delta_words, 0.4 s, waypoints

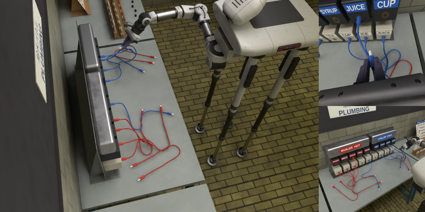R -189 1429 1469, -60 75 -29, -45 -1 89, 13. Base. Camera 1640, 2 82 57, 100 -3 0

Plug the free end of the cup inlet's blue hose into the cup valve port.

R left 97 down 2 away 12 cw 11 tipleft 1 close 12 B500500500
